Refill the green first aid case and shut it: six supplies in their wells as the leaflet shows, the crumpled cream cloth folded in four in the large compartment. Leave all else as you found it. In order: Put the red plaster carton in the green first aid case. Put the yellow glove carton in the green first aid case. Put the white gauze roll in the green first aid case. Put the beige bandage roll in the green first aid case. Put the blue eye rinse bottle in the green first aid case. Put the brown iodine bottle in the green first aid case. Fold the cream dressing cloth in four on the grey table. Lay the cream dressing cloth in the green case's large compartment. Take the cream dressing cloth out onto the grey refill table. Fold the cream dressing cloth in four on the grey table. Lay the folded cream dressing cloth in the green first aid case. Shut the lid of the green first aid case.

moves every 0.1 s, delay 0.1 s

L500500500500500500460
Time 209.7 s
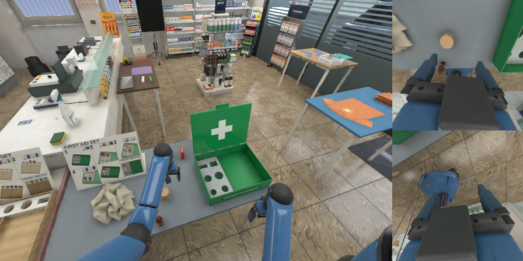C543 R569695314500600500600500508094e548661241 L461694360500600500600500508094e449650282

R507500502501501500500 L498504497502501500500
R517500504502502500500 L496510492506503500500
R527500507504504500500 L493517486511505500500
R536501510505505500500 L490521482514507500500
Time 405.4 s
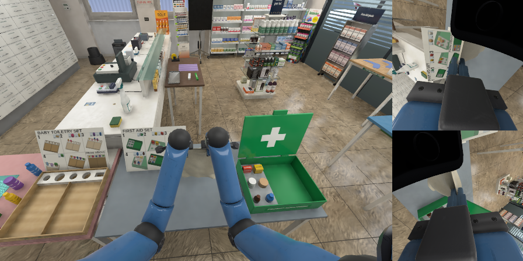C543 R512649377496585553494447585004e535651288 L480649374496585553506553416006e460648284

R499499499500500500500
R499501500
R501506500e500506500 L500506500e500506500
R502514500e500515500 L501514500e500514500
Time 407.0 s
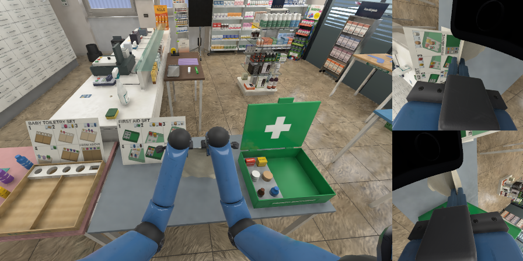C543 R512649376495585553494447585004e535651288 L481649374496585553506553416006e460648284

hold
hold
hold
hold
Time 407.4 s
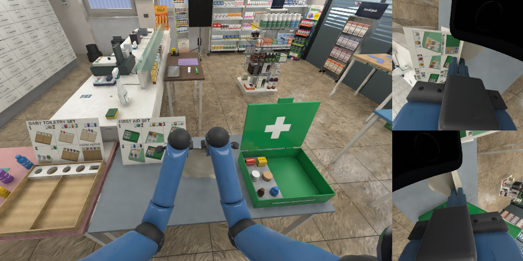C543 R512649377495585553494447585004e535651288 L481649374496585553506553416006e460648284

hold
R505512504502500499500 L504512503502500500500
R509525506503500499500 L508525505503500500500
R512536497501500499500 L511535496500500500500
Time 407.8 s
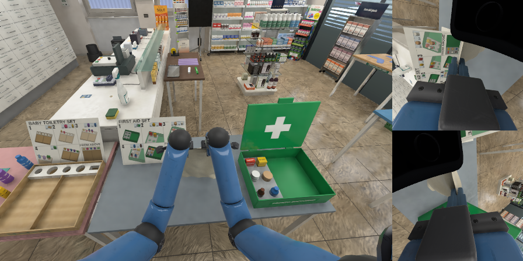C543 R513651377496584554494446584004e536652287 L481651375496584554507554416006e460648283

R514540484498500499500 L512540483497499500500
R513539472495500499500 L511540471494499499500
R510535466492500499500 L509536465492500499500
R507531468492500499500 L506531467493501499500
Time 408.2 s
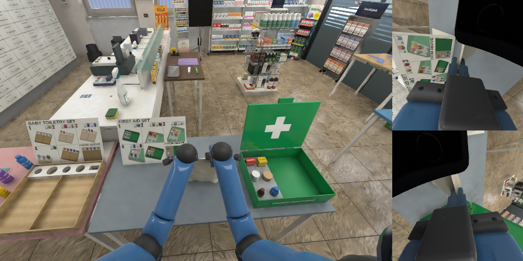C543 R518667371496586551493449585004e541657275 L486667369496586551508551414006e459653274

R506528473493500499500 L504528472493501499500
R505526476494500499500 L503526475493500500500
R505525477494501499500 L503526476493500500500
R504525476494501500500 L503526476494500499500
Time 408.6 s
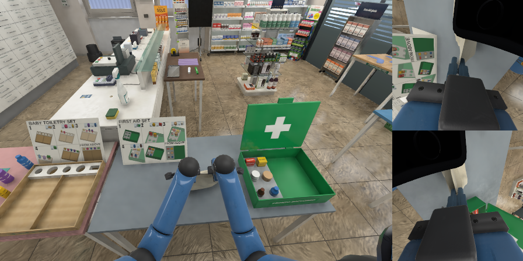C543 R520679360497591542492458590004e544660266 L489679357496591542508542410006e457656267

R504526475494500499500 L503525475494500499500
R504525476494500499500 L503525475493500500500
R504525476493500499500 L503525475493500500500
R505526477493500499500 L503525476494500499500
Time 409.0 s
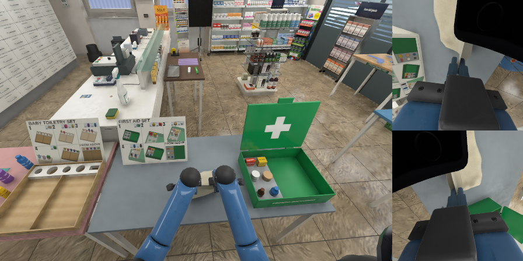C543 R522690350497594534492466594004e547661258 L490690347497594534508534406006e455658261

R504526477494501499500 L503526476494500499500
R504525476494501499500 L503526476493501499500
R504525475494500499500 L503525475493501499500
R504525476494500499500 L503525475494500500500
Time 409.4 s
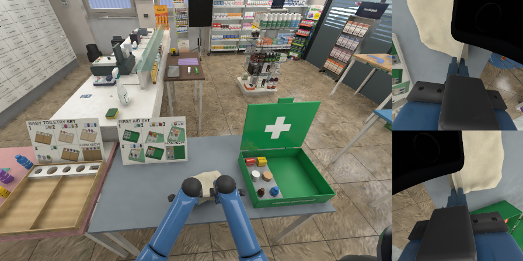C543 R523701339498597525492475597004e549662251 L492701337498597525508525404006e452660255

R504525477494500499500 L502525476494500500500
R504522479494500499500 L502522479494500499500
R503518483495500499500 L502518482495500499500
R502511489 L501511489497500500500
